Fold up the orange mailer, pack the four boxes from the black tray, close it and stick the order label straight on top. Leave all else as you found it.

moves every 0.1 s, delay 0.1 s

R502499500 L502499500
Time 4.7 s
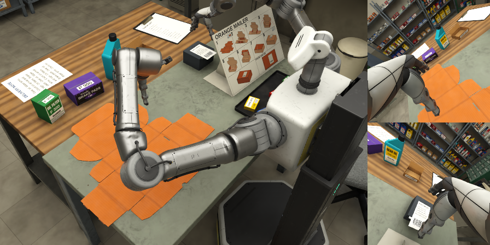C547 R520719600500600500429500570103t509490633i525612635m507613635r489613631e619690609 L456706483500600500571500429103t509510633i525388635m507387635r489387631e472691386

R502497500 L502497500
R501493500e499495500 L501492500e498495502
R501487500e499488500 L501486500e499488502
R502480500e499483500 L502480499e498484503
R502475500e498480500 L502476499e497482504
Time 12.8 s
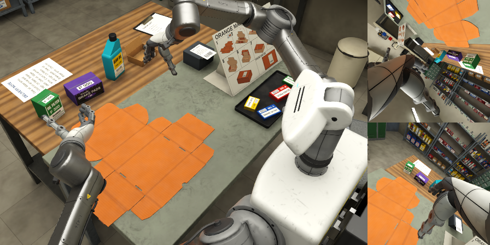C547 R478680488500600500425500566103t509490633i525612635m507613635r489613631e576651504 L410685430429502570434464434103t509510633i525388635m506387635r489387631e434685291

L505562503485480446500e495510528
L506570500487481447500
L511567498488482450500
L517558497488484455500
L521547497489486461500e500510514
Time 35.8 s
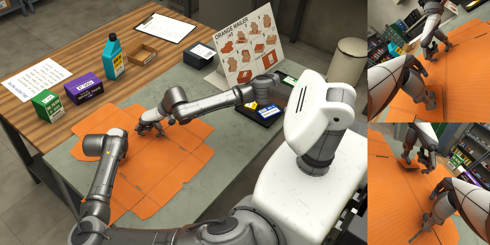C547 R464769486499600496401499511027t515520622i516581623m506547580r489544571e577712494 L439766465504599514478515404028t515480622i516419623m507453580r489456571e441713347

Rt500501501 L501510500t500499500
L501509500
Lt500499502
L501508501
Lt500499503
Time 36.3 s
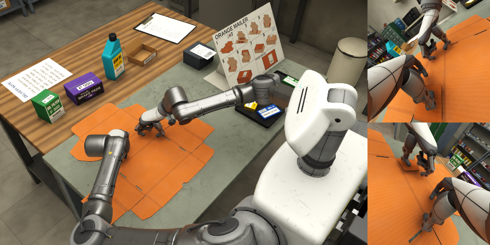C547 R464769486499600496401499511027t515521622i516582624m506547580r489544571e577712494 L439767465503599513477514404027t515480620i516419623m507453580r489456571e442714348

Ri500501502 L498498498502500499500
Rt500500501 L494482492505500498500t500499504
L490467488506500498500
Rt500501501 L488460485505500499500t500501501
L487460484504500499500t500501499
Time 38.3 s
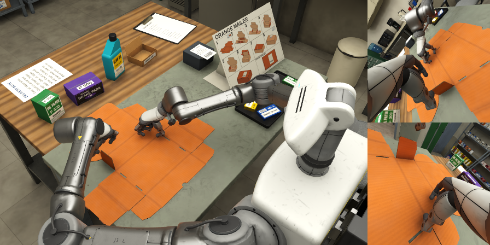C547 R463769486499600496401499511027t515520622i517581623m506547580r489544571e577712494 L427741447486598511437500422027t515480622i516419623m507453580r489456571e431693338

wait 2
Lt499502503i500496504m500500504r500500501
Lt497510509i502486510m499499521r500502514
Lt495521511i503476511m498477544r498492540
Lt495524507i505480507m500442547r497452556
Lt497519501i507487500m501440528r496434541
Li505494499r500450516
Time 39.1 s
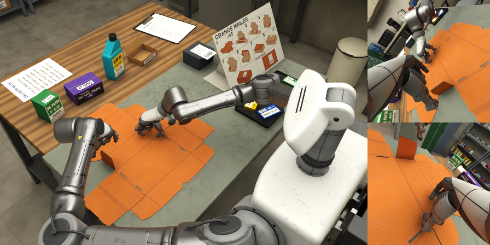C547 R463769486499600496401499511027t515520622i517581623m506547580r489544571e577712494 L427741447486598511437500422074t510500634i520393636m505428628r487444617e432693339

Lm501485500r503477500
Lr503489498
hold
R502507498t500501500i500503502 L501500500t501496501i500504501m500502500r500501500
R503489499500499499500 L508501503499496499500t501492501i500507501m500506500r500507500
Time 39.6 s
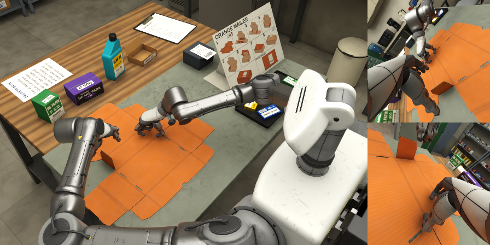C547 R463769486499600496401499511027t515520622i517581623m506547580r489544571e577712494 L427741447486598511437500422103t509510633i524387635m507387636r489388631e432693339

R506470502500497500500 L515502506498491497500t502490501i500509501m500509500r500510500
R511466513501492502500t500499500i500500499 L519501507499490496500t502490500i500509500m500510500r500510500
R517477523501486504500i500498498 L520500506499490497500t502490500i500510500m500510500r500510500
R520487528500484505500i500498499 L520501507499490497500t502490500i500509499m500510500r500511500
R519491529500483505500 L519502507499490497500t502490500i501509500m500510500r500511500
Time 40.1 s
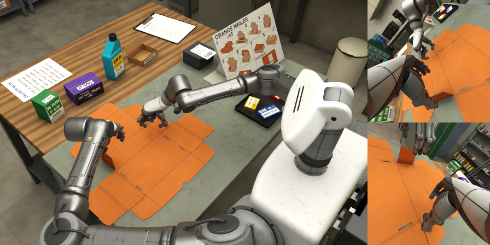C547 R468759491497600497400497499028t515520622i516583624m506547580r489544571e583703500 L434742450490599507449501414078t511495634i524402636m507400635r489402631e432695339

R518493530500483505500i500499500 L518502507499490497500t502490500i501509500m500510500r500510500
R518495528500484505500 L518502507499490496500t500497500i500505500m500505500r500505500
R516507523500486504500 L518502506499490496500t500498500i500504500m500505500r500503500
R512519517500490503500 L519502506499490497500t500498500m500501500
R506516508500495502500 L519504507498490497500t501483498i499510499m500505499
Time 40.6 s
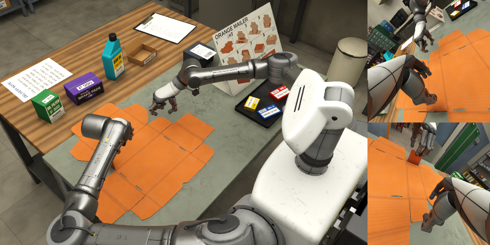C547 R477758507488599496406488469028t515520622i516581624m506547580r489544571e591696503 L444744455496600503467502406055t513485634i525413636m507413636r489414631e434698342

L518506506498490497500t500499500i500502500m500503500
L518509506499490497500t500493499i500505499m500505499
R501499499 L517514505500490497500t499507500i500497500m500500501
L513522504500493497500m500499500
R500499499 L507528502499496499500
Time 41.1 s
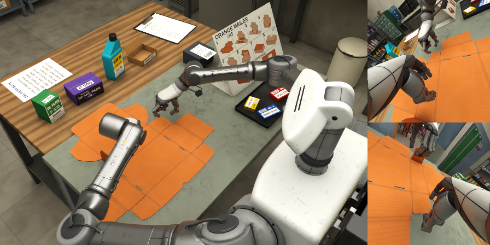C547 R478762509487599495407486465028t515520622i516581624m506547580r489544571e591698503 L454748459502600500486500401042t514477633i525420635m507418635r489415631e438705347

L503531500t500502501
L501530498501500500500
L501525498
L501519499
L500517499
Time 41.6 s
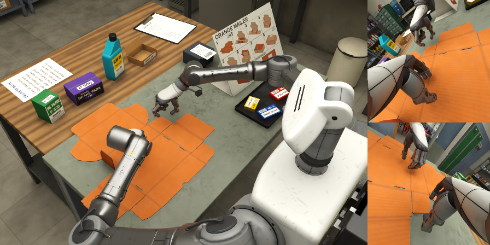C547 R478762509487599495407486465028t515520622i516581624m506547580r489544571e591698503 L456764460504600500489500401049t513482634i524417635m507416635r489415631e442714347

L500516499
L500515497t500499500
Lt500498500m500499501
hold
L499515497
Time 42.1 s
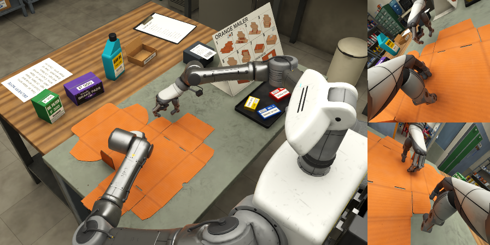C547 R479762509487599495407486465028t515520622i516581624m506547580r489544571e591698503 L456767460503600500489500401050t513484634i524417635m507417634r489415631e443716348

Lt500497500
Li501499501m500498502
Lt501496501
hold
R498501500 Lm500497502
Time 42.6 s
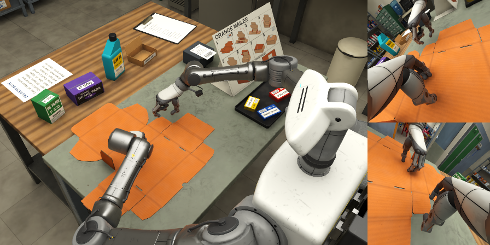C547 R478762509487599495407486465028t515520622i516581624m506547580r489544571e591698503 L456767460503600500489500401050t513484634i525417636m507417635r489415631e443716348

Lt501495500i501498500
hold
hold
R498509499 Li500498500m499496502
R497517499500499499500 Lt501494500
R498519499
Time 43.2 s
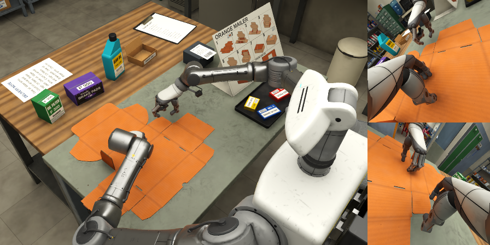C547 R478764509487599495407486465028t515520622i516581624m506547580r489544571e590699502 L456767460503600500489500401050t513483634i525416636m507417635r489415631e443716348

R498514499500500500500
R499508499
R499502499 Lt501493500m500496502
R497502497
R495502495 Li499500500
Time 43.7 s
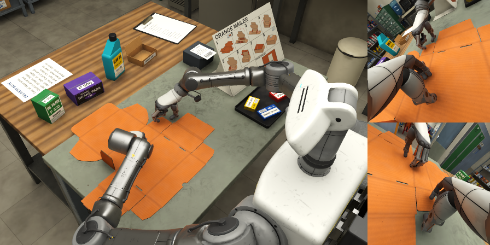C547 R477769509487599495407486465027t515520622i516581624m506547580r489544571e588703501 L456767460503600500489500401051t513483634i525416636m506417635r489415631e443716348

R494502494e496498500 Lt501493500
R494502494 Lm500495503
R495502494 Lt501492500
R495502493
R496502494t500503501
